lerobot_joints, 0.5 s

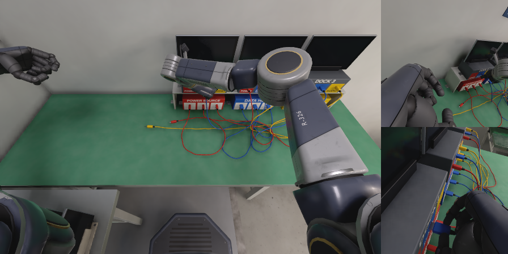R joints -7 94 -112 50 69 -97 158, 634 -63 945, 44 -3 -90, -5 -100 1, 5, tips 16 33 106, 18 60 108, 7 45 63, -10 43 56, -22 42 51. L joints 66 72 -35 62 107 -103 9, 477 386 1140, -16 -82 -56, -98 19 0, 12, tips 18 -28 107, 17 -66 108, 6 -43 74, -10 -40 66, -21 -39 59. Torso joints 556. Base. Head 0 54. Camera 104 2 1408, 59 0 -81, 0 -100 0
{"right_j1.pos": -7.3, "right_j2.pos": 93.9, "right_j3.pos": -112.4, "right_j4.pos": 49.5, "right_j5.pos": 68.7, "right_j6.pos": -97.2, "right_j7.pos": 157.9, "right_grip.pos": 5, "right_thumb_x.pos": 15.8, "right_thumb_y.pos": 32.9, "right_thumb_z.pos": 106.2, "right_index_x.pos": 18.3, "right_index_y.pos": 60.4, "right_index_z.pos": 108.3, "right_middle_x.pos": 6.5, "right_middle_y.pos": 44.9, "right_middle_z.pos": 63.0, "right_ring_x.pos": -9.8, "right_ring_y.pos": 42.7, "right_ring_z.pos": 56.3, "right_little_x.pos": -21.9, "right_little_y.pos": 41.7, "right_little_z.pos": 51.2, "left_j1.pos": 66.5, "left_j2.pos": 72.2, "left_j3.pos": -34.6, "left_j4.pos": 61.6, "left_j5.pos": 106.7, "left_j6.pos": -103.0, "left_j7.pos": 8.6, "left_grip.pos": 12, "left_thumb_x.pos": 17.7, "left_thumb_y.pos": -27.9, "left_thumb_z.pos": 106.8, "left_index_x.pos": 17.4, "left_index_y.pos": -65.8, "left_index_z.pos": 107.8, "left_middle_x.pos": 6.3, "left_middle_y.pos": -43.5, "left_middle_z.pos": 74.0, "left_ring_x.pos": -10.2, "left_ring_y.pos": -39.7, "left_ring_z.pos": 65.8, "left_little_x.pos": -21.5, "left_little_y.pos": -39.1, "left_little_z.pos": 59.4, "t1.pos": 555.9, "forward.pos": 0.0, "left.pos": 0.0, "turn_left.pos": 0.0, "pan.pos": 0.1, "tilt.pos": 54.0}

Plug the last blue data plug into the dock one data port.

{"right_j1.pos": -8.6, "right_j2.pos": 93.3, "right_j3.pos": -112.4, "right_j4.pos": 46.4, "right_j5.pos": 68.2, "right_j6.pos": -97.2, "right_j7.pos": 156.7, "right_grip.pos": 0, "right_thumb_x.pos": 20.2, "right_thumb_y.pos": 54.8, "right_thumb_z.pos": 93.1, "right_index_x.pos": 23.0, "right_index_y.pos": 38.1, "right_index_z.pos": 92.2, "right_middle_x.pos": 6.6, "right_middle_y.pos": 45.0, "right_middle_z.pos": 63.7, "right_ring_x.pos": -10.4, "right_ring_y.pos": 42.9, "right_ring_z.pos": 56.2, "right_little_x.pos": -21.5, "right_little_y.pos": 41.7, "right_little_z.pos": 51.2, "left_j1.pos": 66.4, "left_j2.pos": 72.2, "left_j3.pos": -34.7, "left_j4.pos": 61.3, "left_j5.pos": 106.7, "left_j6.pos": -103.0, "left_j7.pos": 8.5, "left_grip.pos": 12, "left_thumb_x.pos": 17.7, "left_thumb_y.pos": -28.0, "left_thumb_z.pos": 107.3, "left_index_x.pos": 17.9, "left_index_y.pos": -66.1, "left_index_z.pos": 107.8, "left_middle_x.pos": 6.3, "left_middle_y.pos": -43.6, "left_middle_z.pos": 74.3, "left_ring_x.pos": -10.4, "left_ring_y.pos": -39.8, "left_ring_z.pos": 66.0, "left_little_x.pos": -21.0, "left_little_y.pos": -39.6, "left_little_z.pos": 58.5, "t1.pos": 555.9, "forward.pos": 0.2, "left.pos": 0.1, "turn_left.pos": 0.0, "pan.pos": -0.1, "tilt.pos": 53.8}
